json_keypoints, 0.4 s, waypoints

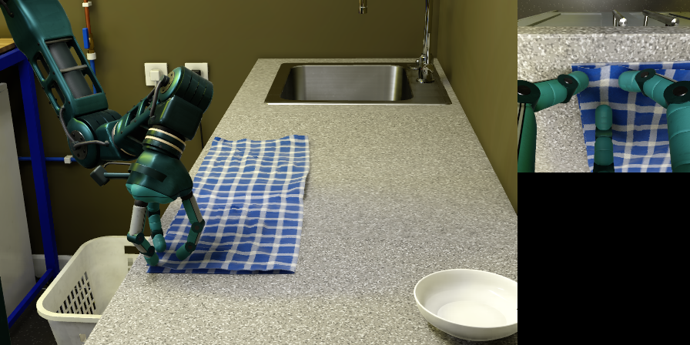R 86 -451 935, 0 1 -100, 97 26 1, 34, tips 0 -26 152, 22 13 152, -22 13 152. Camera -425 -1362 1432, 57 75 -34, 79 -62 -3
{"arm": {"points": [85.6, -451.9, 1054.5, 59.9, -458.2, 934.4, 112.3, -444.2, 934.7], "thumb": [0.0, -25.5, 152.3], "index": [21.9, 12.6, 152.4], "middle": [-22.0, 12.7, 152.5]}}

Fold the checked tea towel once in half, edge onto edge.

{"arm": {"points": [85.6, -451.4, 1045.0, 61.4, -457.7, 924.9, 110.6, -444.5, 925.1], "thumb": [0.0, -23.3, 152.2], "index": [19.5, 11.4, 152.2], "middle": [-20.0, 11.7, 152.3]}}
